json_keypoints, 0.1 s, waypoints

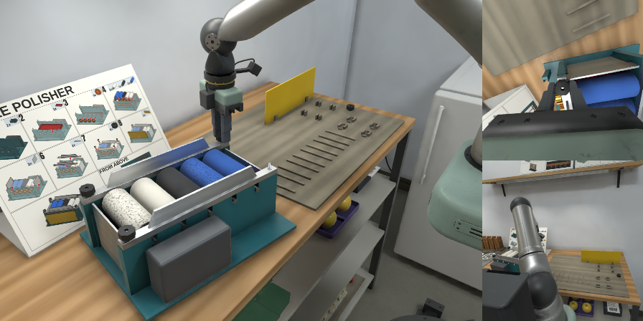R 588 284 972, 0 0 -100, -95 31 0, 25. Base. Camera 33 918 1408, 53 -67 -52, -79 -62 0
{"arm": {"points": [588.0, 284.1, 1091.9, 609.5, 277.4, 971.9, 566.3, 291.3, 971.9]}, "base": [0.0, 0.0, 0.000]}

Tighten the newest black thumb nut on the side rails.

{"arm": {"points": [587.4, 284.9, 1092.0, 612.7, 277.2, 972.0, 561.9, 293.1, 972.1]}, "base": [0.0, -0.4, 0.000]}
